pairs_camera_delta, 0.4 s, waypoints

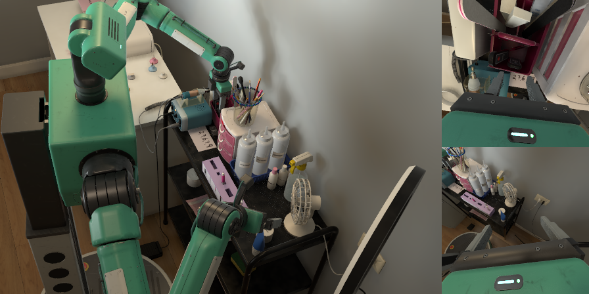R 86 171 1313, 44 9 89, 87 21 -45, 110. L -9 -179 2071, -7 69 72, 40 68 -61, 50. Base. Camera 1527, 8 -68 -73

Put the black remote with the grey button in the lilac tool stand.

R: position x=+0 y=+0 z=+0 rotation rx=+0.0 ry=+0.0 rz=+0.0 | L: position x=+8 y=+0 z=+9 rotation rx=-1.4 ry=+1.5 rz=+5.8 | base forward=+0 left=+0 turn_left=+0.0
